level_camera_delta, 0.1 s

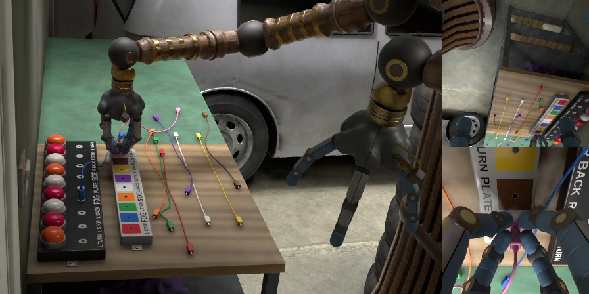R -209 827 1752, -1 100 5, -84 -4 54, 17, tips 0 -18 179, 17 0 179, 1 19 179, -18 -1 179. L 287 562 1050, -9 98 19, -35 15 -93, 195, tips 0 110 179, 110 0 179, 0 -110 179, -110 0 179. Base. Camera 885, 4 42 91, 100 -10 0

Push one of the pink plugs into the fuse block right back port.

R501503499500500500485t500500500i500500500m490482489r514512492 L500500500 B500500500
